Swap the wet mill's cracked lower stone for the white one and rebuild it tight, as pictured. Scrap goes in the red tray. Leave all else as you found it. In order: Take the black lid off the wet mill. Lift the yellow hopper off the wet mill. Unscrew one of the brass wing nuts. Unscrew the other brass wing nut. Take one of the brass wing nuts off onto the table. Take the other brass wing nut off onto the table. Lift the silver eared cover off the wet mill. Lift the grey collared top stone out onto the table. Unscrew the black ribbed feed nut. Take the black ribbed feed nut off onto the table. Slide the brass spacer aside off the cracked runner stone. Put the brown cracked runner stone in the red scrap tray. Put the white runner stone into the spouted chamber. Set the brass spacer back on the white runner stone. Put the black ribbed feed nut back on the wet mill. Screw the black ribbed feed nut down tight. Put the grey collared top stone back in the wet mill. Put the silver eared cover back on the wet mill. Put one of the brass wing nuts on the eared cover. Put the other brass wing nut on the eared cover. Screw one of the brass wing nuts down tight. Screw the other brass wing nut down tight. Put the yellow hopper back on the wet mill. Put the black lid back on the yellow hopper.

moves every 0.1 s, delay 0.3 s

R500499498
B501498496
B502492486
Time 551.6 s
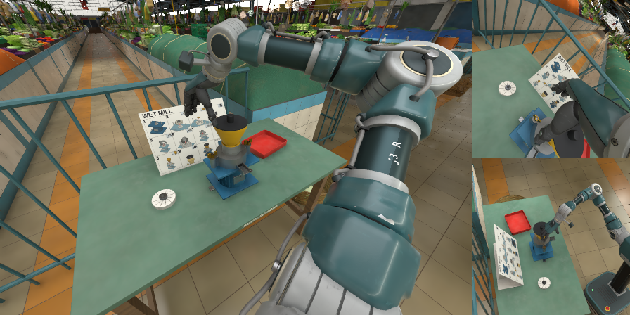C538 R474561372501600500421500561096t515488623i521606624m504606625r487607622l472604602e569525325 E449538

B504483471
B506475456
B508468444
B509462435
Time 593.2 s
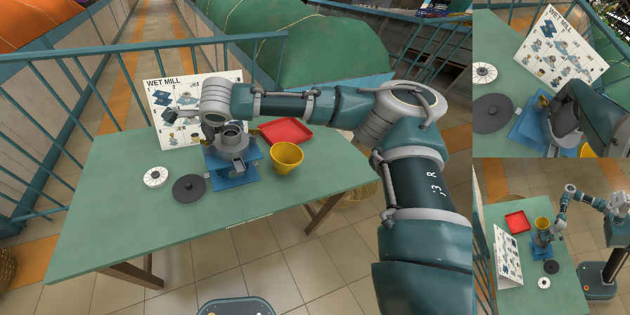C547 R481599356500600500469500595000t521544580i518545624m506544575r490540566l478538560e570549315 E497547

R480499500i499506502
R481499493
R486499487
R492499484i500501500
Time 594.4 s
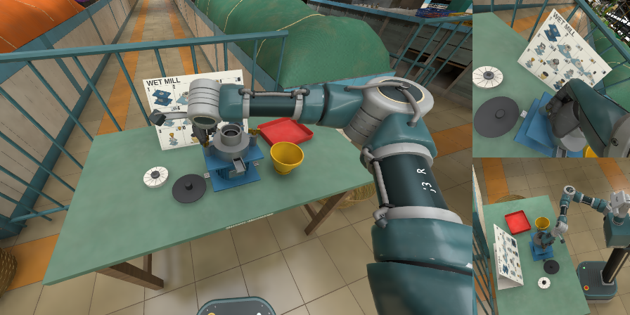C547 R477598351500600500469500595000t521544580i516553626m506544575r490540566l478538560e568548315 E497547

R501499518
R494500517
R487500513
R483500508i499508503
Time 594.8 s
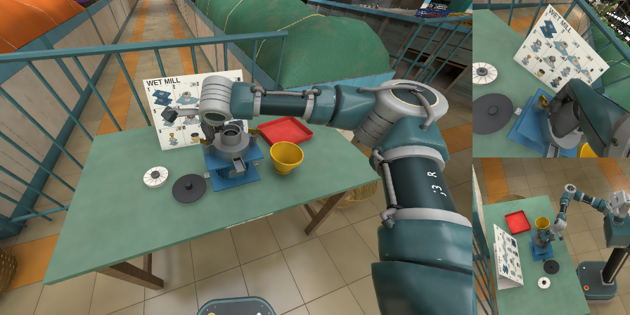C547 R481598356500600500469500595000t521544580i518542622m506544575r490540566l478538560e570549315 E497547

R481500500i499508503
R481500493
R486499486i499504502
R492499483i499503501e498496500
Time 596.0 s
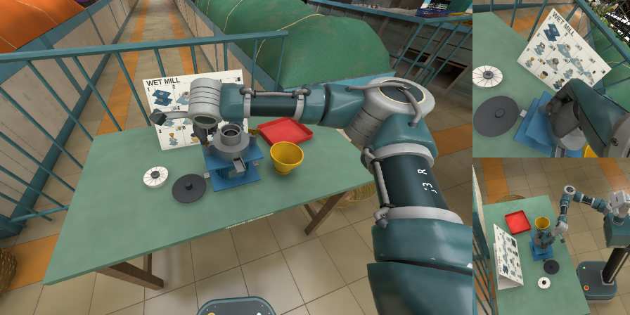C547 R478598351500600500469500595000t521544580i517551625m506544575r490540566l478538560e568549315 E497547

R500497498
R498494495
R498490495
R498487498
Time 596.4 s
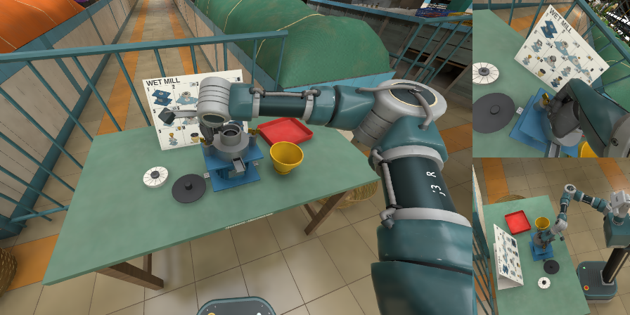C547 R481598353500600500469500595000t521544580i517547624m506544575r490540566l478538560e570549315 E497547

R494489504
R489492510
R488495511
R491496508e491496502
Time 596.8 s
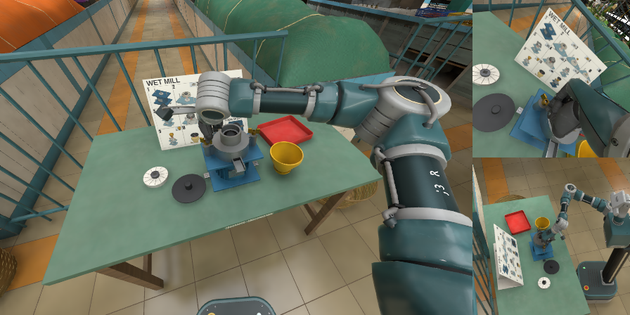C547 R480594352500600500469500595000t521544580i517547624m506544575r490540566l478538560e569547315 E497547

R495498504
hold
hold
hold
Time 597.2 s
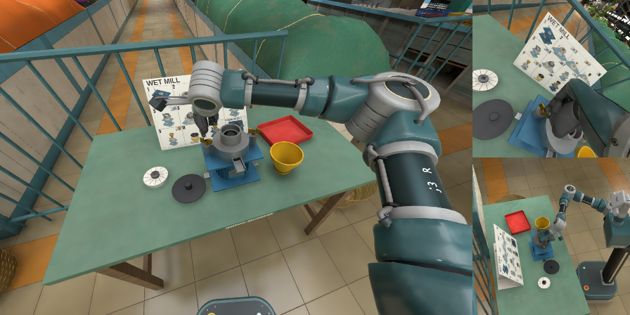C547 R476592356500600500469500595000t521544580i517547624m506544575r490540566l478538560e565545316 E497547

hold
hold
R500500499
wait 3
Rt500500502i500504501
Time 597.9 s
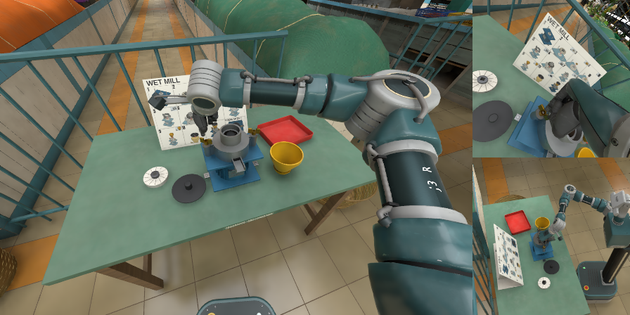C547 R476592356500600500469500595000t521544580i517547624m506544575r490540566l478538560e566546316 E497547

Rt499499517i498518504m500501511
Rt497482538i500537505m499509532
Rt494454541i504548501m499537547l501501500
Rt496449526i505539498m501559538
Rt497460507i506525496m501547519
Rt499481499i504516496m501531503
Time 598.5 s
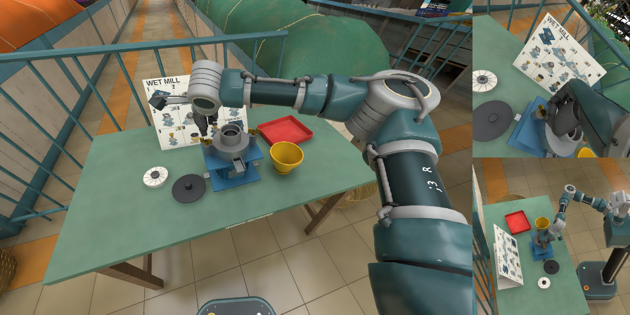C547 R476592356500600500469500595041t517518622i519584629m505563616r490540566l478539560e566546316 E497547

Rt500492499
hold
hold
R499500499500503500500t500506501i500496500m500494500
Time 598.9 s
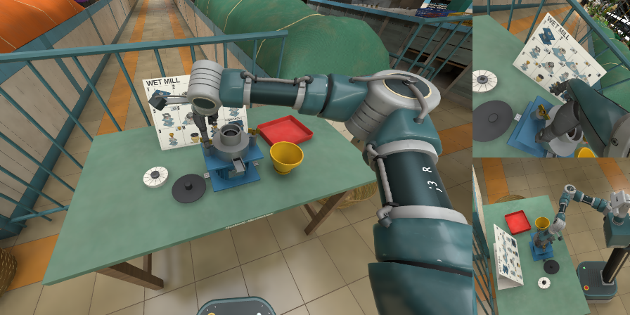C547 R476592356500600500469500595096t515488623i523602625m506605625r490540566l478539560e566546316 E497547

R499501499500507500500t500512501i500490500m500488500
R499502499500511500500t500515501i500491500m500488500
R499503499500513500500t500513500m500488500
R499504498500514500500t499512500i501494499m500488500
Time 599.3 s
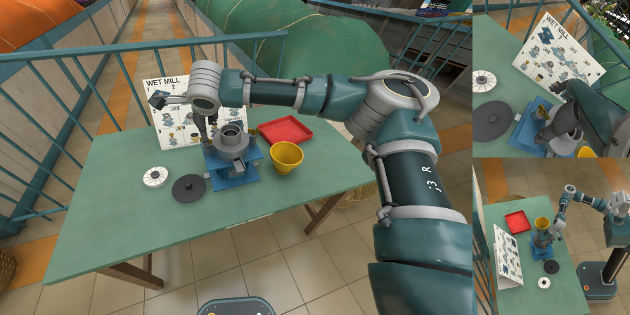C547 R476593356500600500475500597085t515496624i523595627m506597625r490540566l478539560e565546316 E497547

R499505498500515499500t499513500i500490500m500488500
R499505498500515499500t500513500i500490500m501488500
R499505499500515500500t500511500i500489500m501488500
R499505499500514500500t500509500i500489500m500488500e487498502
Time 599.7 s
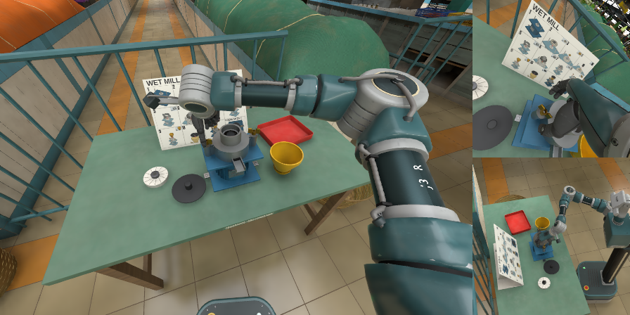C547 R476594356500600500496500600057t515512624i524585626m506583625r490540566l478539560e560545317 E497547

R499505499500514500500t500509500i500488500m500489500
R499504498500512499500t500504500m500495500
R499506498500509499500t500503500i500494500m500497500
R499508499t500502499i500497499m500498499
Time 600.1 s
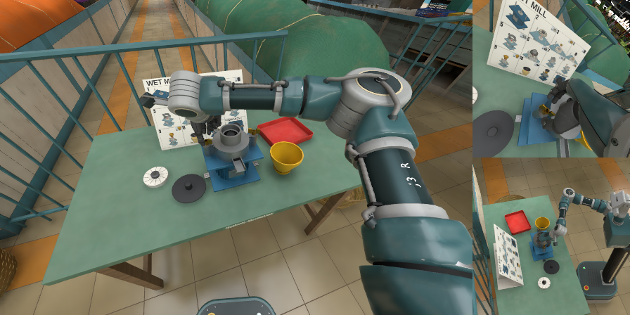C547 R476597356499600500516500599032t515524624i524572626m506569625r490540566l478539560e555545318 E497547

R499510499t501513497i499493498m500493498r500500498l500500498
R500507498t500501500i500498500m500499500r500500499l500500499
Rt501508498i500495499m500496499r500500498l501500498
R499500499t500495501i501502501m500503501r500500501l501500501
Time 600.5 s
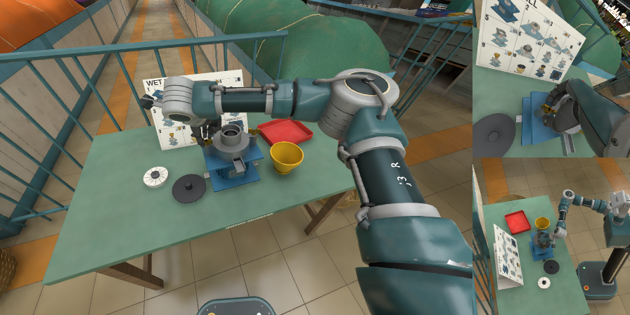C547 R477600356500600500522500598023t515528624i523567625m506566625r490540566l478539560e553547318 E497547

Rt500496501
Rt499497502i500500501m500499501l500500501
Rt500502501i500496500m500496500
Rt500505500i500495500
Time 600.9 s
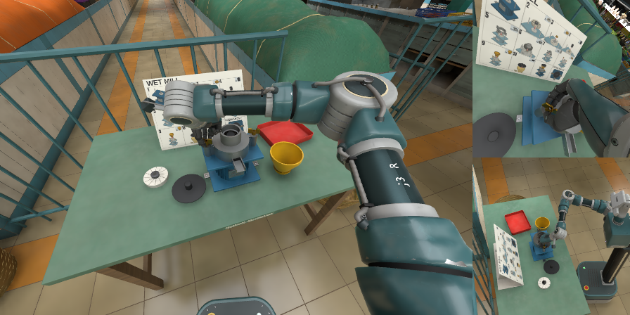C547 R477600356500600500522500598021t515529623i524565625m506565625r490540566l479539559e553547318 E497547

Rt500506500i500495500m500495500
Rt500505500i500495500m500496500
Rt500504500i500495500m500496500
Rt500502499i500499499m500499499
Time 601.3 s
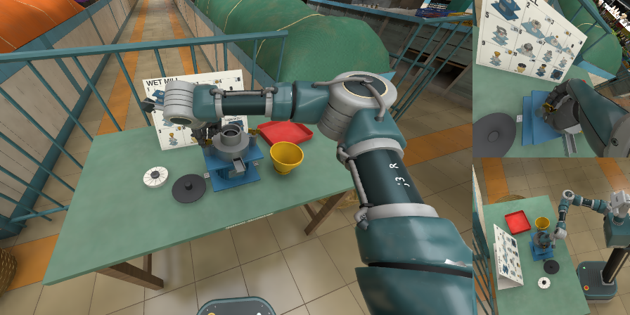C547 R476600356500600500522500598014t515532624i524561625m506561625r490540566l479539560e553547318 E497547

Rt500506498i499498499m500497499r500500499l500500499
Rt501511496i499497498m499495497r500500497l500500497
Rt501512496i499496498m499494497l501500497
Ri499495498m499493497r500500497
